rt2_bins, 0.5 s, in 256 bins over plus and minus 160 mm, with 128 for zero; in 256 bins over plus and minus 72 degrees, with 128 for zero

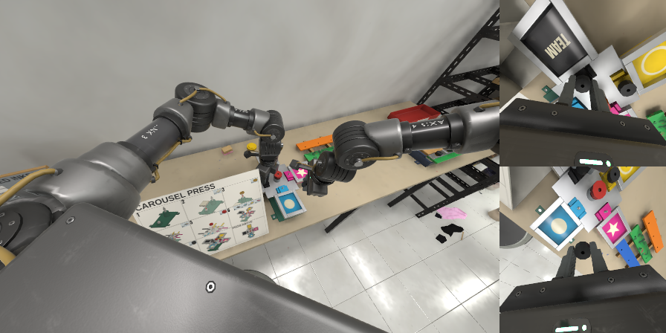R 504 -58 204, 31 14 -94, 92 19 33, 27. L 544 104 108, 0 0 -100, 98 -20 0, 27. Base. Head 20 52. Camera 121 25 730, 58 21 -78, 34 -94 0

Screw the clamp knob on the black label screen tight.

0 128 128 128 128 128 128 255 128 128 127 129 129 48 255 128 128 128 128 128
